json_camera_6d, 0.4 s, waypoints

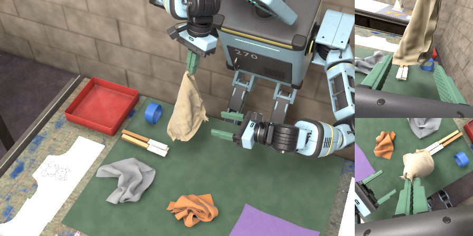R 41 -145 1287, -14 77 62, -69 -52 50, 2. L 134 18 1367, -87 -19 45, 44 -69 57, 69. Base. Camera 2158, -3 -66 -75
{"right": {"position": [0.041, -0.145, 1.287], "rotation": [-0.712, 0.357, -0.604, -0.689, -0.522, 0.503], "gripper": 0.002}, "left": {"position": [0.134, 0.018, 1.367], "rotation": [-0.200, -0.697, -0.688, 0.441, -0.691, 0.572], "gripper": 0.069}, "base": [0.000, 0.000, 0.000]}

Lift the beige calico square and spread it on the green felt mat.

{"right": {"position": [0.041, -0.145, 1.287], "rotation": [-0.713, 0.356, -0.604, -0.688, -0.523, 0.504], "gripper": 0.000}, "left": {"position": [0.134, 0.018, 1.367], "rotation": [-0.200, -0.697, -0.688, 0.442, -0.691, 0.572], "gripper": 0.069}, "base": [0.000, 0.000, 0.000]}
